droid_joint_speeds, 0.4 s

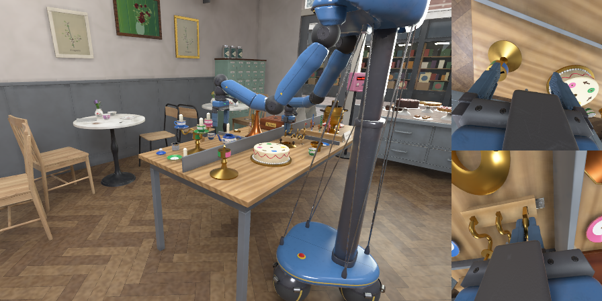R joints 35 26 57 2 -84 -118, 490 -496 78, 1 4 -100, 99 -13 0, 11. L joints 7 27 88 0 -115 -7, 578 273 260, 0 0 -100, 0 -100 0, 94. Torso joints 784. Base. Camera -250 1402 555, 55 -78 -31, -82 -58 1

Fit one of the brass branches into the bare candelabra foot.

[-0.10, -0.16, 0.75, 0.02, -0.48, 0.06, 1.00, 0.00, 0.00, 0.00, 0.00, 0.00, 0.00, 0.00, 0.000, 0.000, 0.000, 0.000]
